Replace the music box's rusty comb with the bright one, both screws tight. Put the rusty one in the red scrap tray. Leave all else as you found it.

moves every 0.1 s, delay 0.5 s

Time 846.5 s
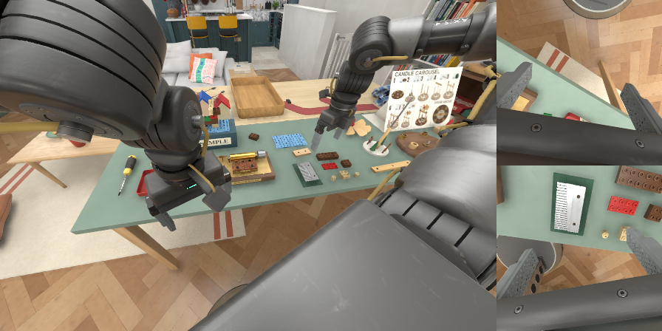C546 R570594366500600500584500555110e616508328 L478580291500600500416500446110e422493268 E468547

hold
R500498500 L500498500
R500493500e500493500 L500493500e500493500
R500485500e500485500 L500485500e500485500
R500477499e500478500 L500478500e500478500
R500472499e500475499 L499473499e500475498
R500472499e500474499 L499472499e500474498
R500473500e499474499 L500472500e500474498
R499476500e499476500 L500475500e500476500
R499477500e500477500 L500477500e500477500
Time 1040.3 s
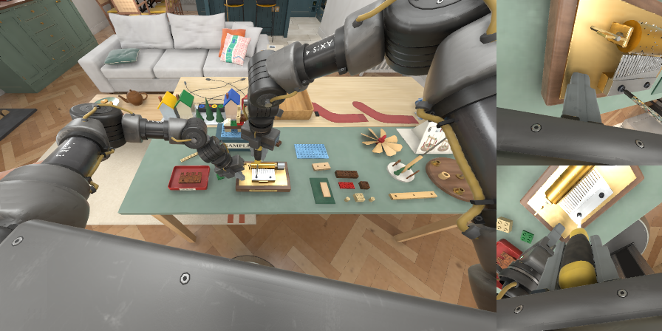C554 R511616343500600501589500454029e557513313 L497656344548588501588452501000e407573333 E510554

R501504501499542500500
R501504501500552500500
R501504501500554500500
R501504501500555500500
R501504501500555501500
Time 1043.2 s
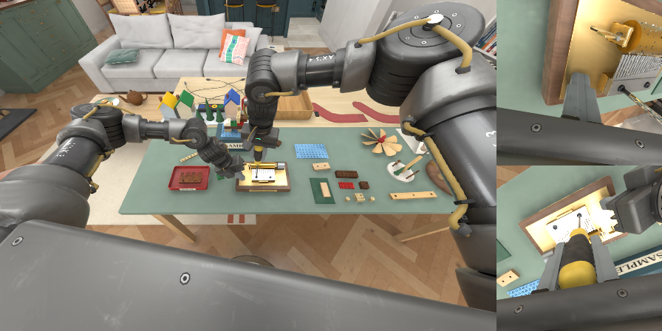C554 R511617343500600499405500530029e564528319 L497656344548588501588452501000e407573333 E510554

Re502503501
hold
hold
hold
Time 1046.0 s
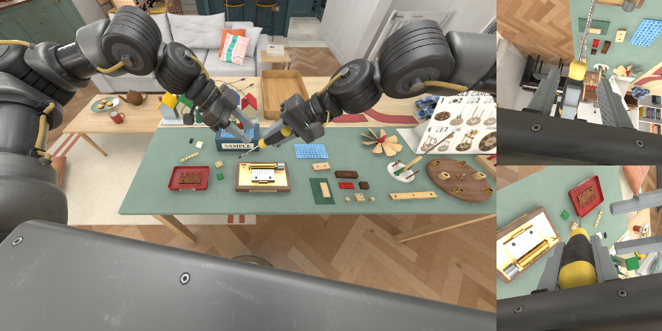C554 R516583331434574510426433512029e621529302 L505579333570571489516500599046e396541331 E510554

L500500500
R499499499
hold
hold
R500500499
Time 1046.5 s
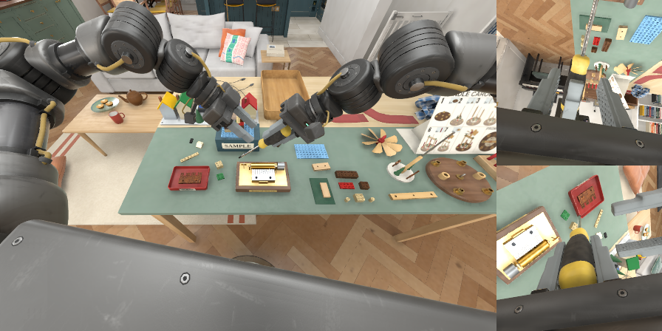C554 R517584331434575510426433512029e621529302 L506579333570571489516500599046e397541331 E510554

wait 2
L508507499
L515513498
L519518497
L519518498
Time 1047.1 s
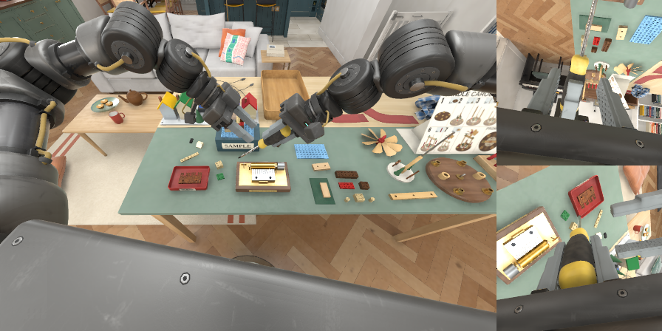C554 R516583331434575510426433512029e621529302 L506579333570571489516500599046e397541331 E510554

L517517497
L513513497
L507507498
hold
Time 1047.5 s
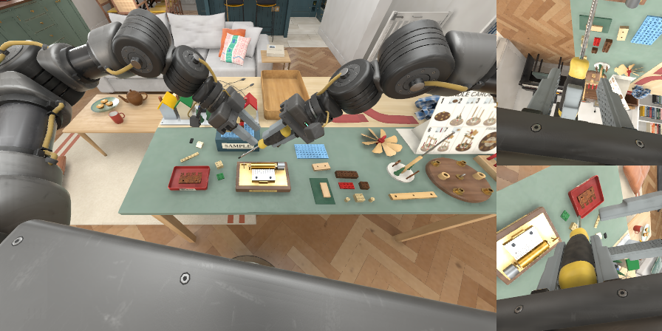C554 R516583331434575510426433512029e621529302 L510582332570571489516500599046e401543333 E510554

L500500500
L500500500500500500460
L500500500500500500460
L500500500500500500460
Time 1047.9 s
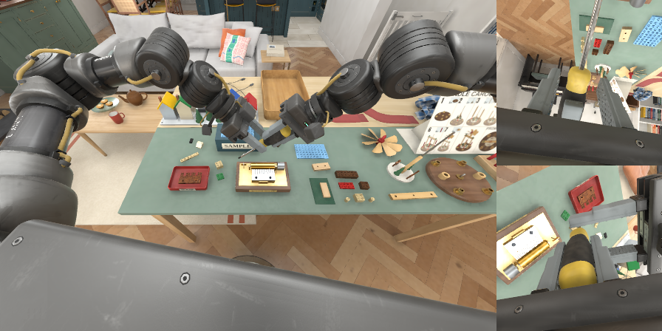C554 R516583331434575510426433512029e621529302 L515588331570571489516500599046e406547335 E510554

L500500500500500500461
hold
hold
hold
hold
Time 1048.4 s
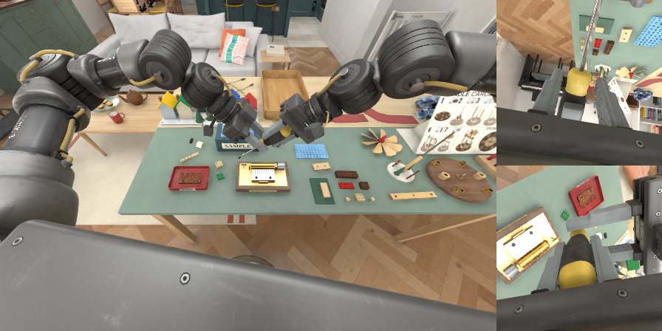C554 R516583331434575510426433512029e621529302 L516588331570571489516500599027e406547335 E510554

R500499499500499500527
hold
hold
R500500499
L500499499
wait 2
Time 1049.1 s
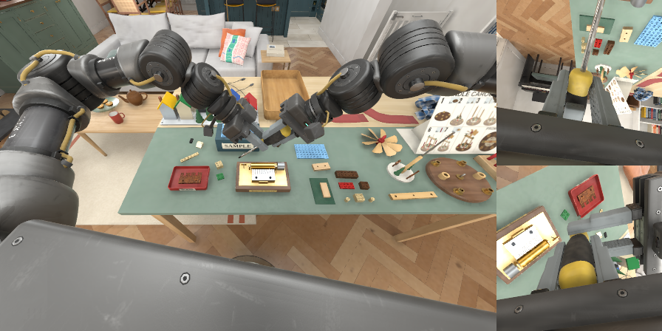C554 R516583331434575510426433512040e621529302 L516588332570571489516500599026e406547335 E510554

hold
R504495499
R512487498
R523475496
R533464494
R542464491500500501500 L494502501500498502500
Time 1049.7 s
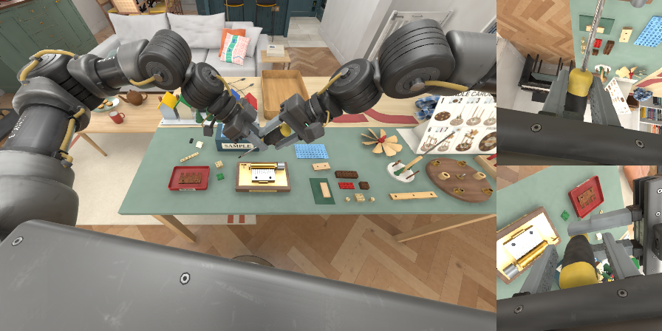C554 R516583331434575510426433512056e621529302 L516588331570571489516500599026e406547335 E510554

R551476488e539493459 L483507506498493503500
R558491485500500502500e543504453 L466515512496487506500
R561501483 L451521517493481508500
R562506481501500502500 L440525520492477510500e459500479
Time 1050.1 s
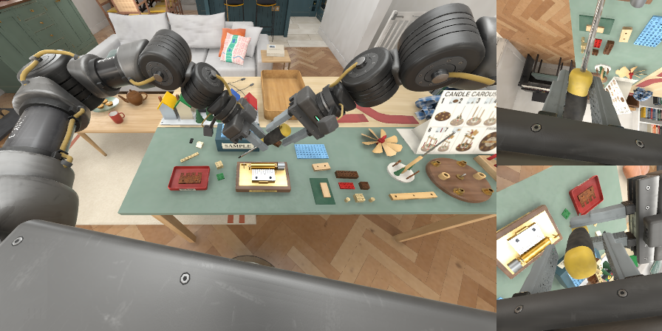C554 R524575330434575510426433512056e627525296 L516588331570571489516500599026e406547335 E510554

R562508481501500502500 L435528521491474511500e459501477
R558508482 L434528521491474511500e462501476
R549506485500500501500 L436528520491474511500e468502477
R539505489500500501500 L434529522491474511500e470501477
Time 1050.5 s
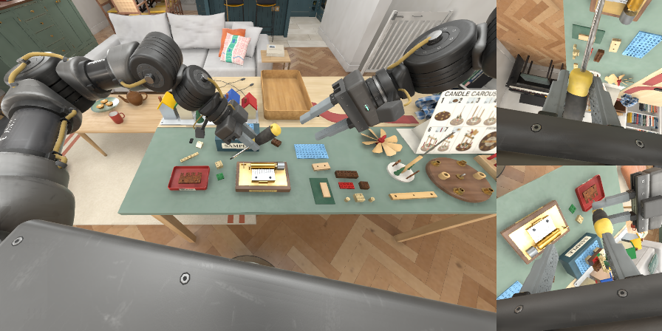C554 R545569325433573510428432512056e643525279 L504593335566575495501505600026e397547331 E510554

R527504493 L433529522491474511500e473504479
R517502496 L433527522491474511500e477503481
R507501498500500500500 L433528520491474511500e481505483
L433529520491473512500e485504487
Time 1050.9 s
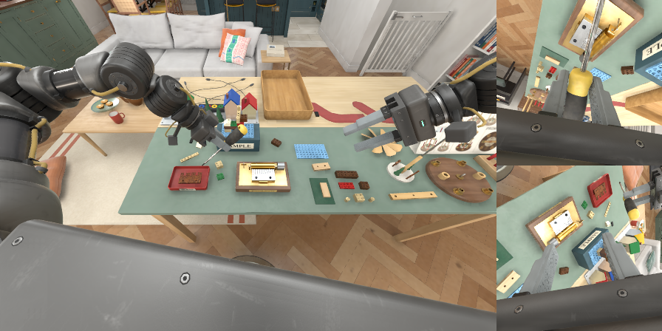C554 R567572318431571511430430511056e655532260 L479604343555583507466515593026e382548322 E510554

L434528519491474511500e488503488
Re500499500 L434527519491474511500e492498492
Re500499500 L434526519491474511500e496495495
Re500500500 L434527519491474512500e500492500
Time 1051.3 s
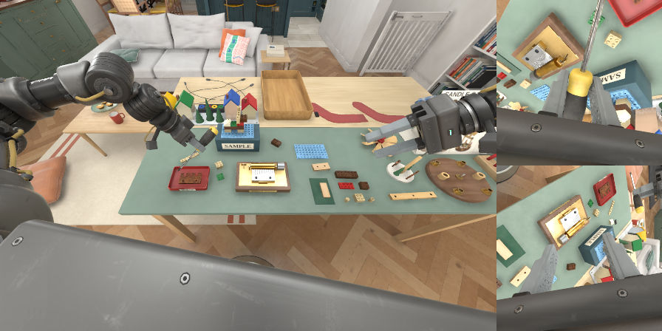C554 R576573316430571511430429511056e658534253 L454615351539591512434518573026e373550314 E510554

L435526518491475511500e503491504
R500500500e500501501 L439525517492476511500e507493507
L446521515493479510500e510497510
L458517512495483508500e509501509
